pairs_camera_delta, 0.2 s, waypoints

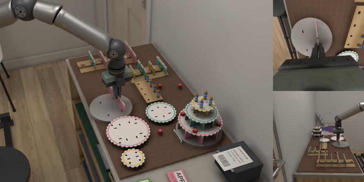R -80 17 1476, -2 77 63, 89 -27 36, 3. Base. Camera 1004, 1 -79 -62

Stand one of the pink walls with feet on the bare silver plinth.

position x=+0 y=+1 z=+1 rotation rx=+0.2 ry=+0.5 rz=-0.3 grip=-3 | base forward=+0 left=+0 turn_left=+0.0
